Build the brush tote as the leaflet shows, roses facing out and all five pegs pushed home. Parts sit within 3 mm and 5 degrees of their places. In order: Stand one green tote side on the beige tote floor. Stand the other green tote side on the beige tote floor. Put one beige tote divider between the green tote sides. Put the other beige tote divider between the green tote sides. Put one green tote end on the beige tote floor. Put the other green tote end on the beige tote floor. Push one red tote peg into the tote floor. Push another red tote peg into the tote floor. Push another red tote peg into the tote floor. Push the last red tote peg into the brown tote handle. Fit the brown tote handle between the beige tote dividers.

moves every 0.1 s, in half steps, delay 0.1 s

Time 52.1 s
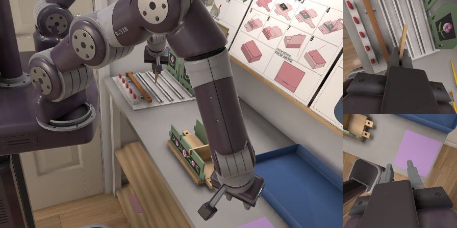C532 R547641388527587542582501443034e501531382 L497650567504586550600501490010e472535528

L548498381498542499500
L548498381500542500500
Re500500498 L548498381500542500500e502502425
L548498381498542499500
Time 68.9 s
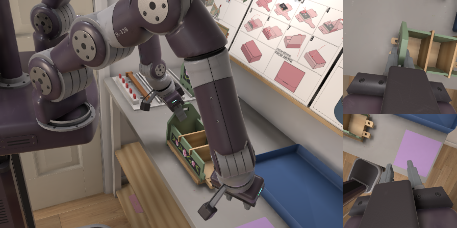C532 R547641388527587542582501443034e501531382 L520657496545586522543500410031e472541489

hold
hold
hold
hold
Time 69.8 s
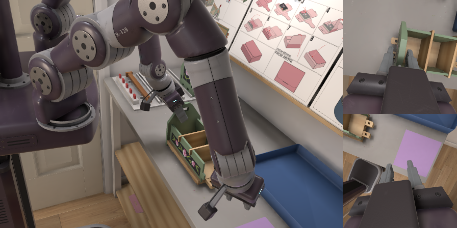C532 R547641388527587542582501443034e501531382 L520657496545586522543501410030e472541489

hold
L497478503
L497452503
L498426500
L500414506503502497500
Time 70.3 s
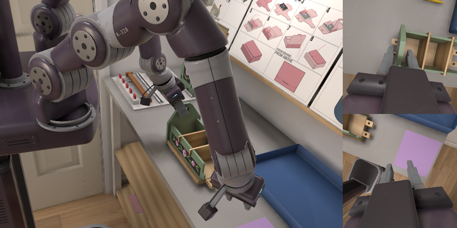C532 R548641388527587542582501443034e501531382 L520651496545586522543501410030e470537490

L505422536510514483500
L513444567513530470503
Re502502500 L513468585510540473500e442510572
L510484590508542482500
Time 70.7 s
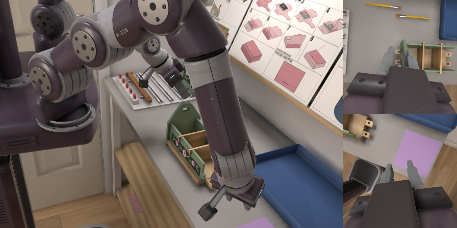C532 R547641388527587542583501444034e501531382 L523636507562577517526501403033e458529501

L508492591506542490500
Re500500502 L506494589503544497500e509498584
Re500500502 L504494592503546503504e534484595
Re500502500 L506494599504550507500e544484609
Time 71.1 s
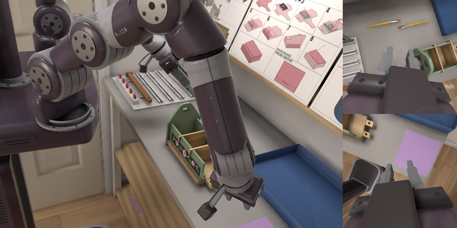C532 R547641388527587542582501443034e501532382 L524635524568574501498503400038e456530513

Re498500500 L509494611504554507500e539492616
Re498502500 L504496616506556509500e528506611
L503496617509556510503
L503494619511556512500
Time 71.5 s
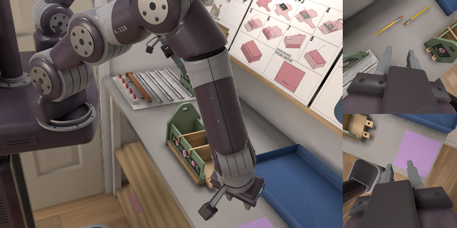C532 R548641388527587542583501444034e501532382 L526634547559578478460504408041e463528537

L503494621514556513500
L502496623516556515500
L503498625517556512504
L504500616519550512500
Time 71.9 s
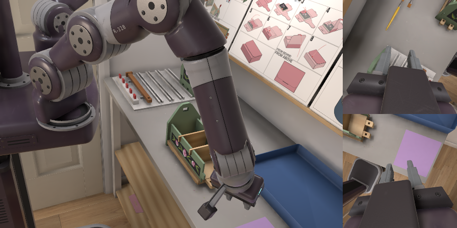C532 R547641388527587542582501443034e500532382 L527633572538585464426505433045e465539553

L505502602519544510500
L503512569516532506500
L501524535509518502500
L502520510
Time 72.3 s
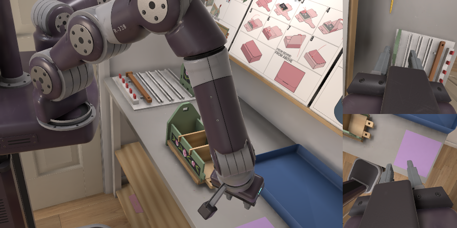C532 R547641388527587542582501443034e500532382 L527636591523591465410506456044e469560562

L504506499501502498500
L503498497
hold
hold
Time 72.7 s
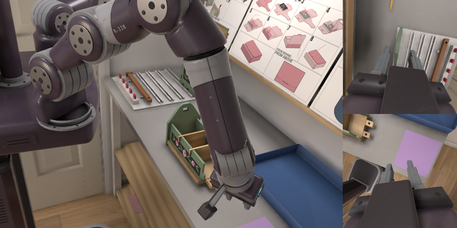C532 R547641388527587542582501443034e500532382 L528638591523591466409507458044e469565563

L500514498
L499536496500502500497
L499556496
L500566498
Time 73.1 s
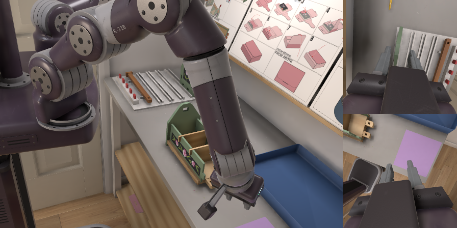C532 R547641388527587542582501443034e500532382 L528644591522591465409506459041e470570564

L499562496500500498500
L500548498
L500528498
L498510499
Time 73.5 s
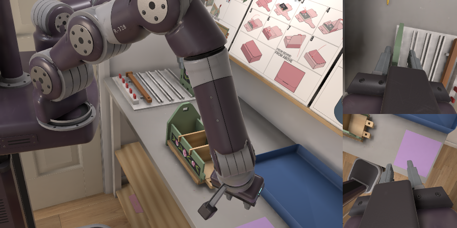C532 R547641388527587542582501443034e500532382 L528655591523591465409507459041e471577564

hold
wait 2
L498498499500500500460
hold
hold
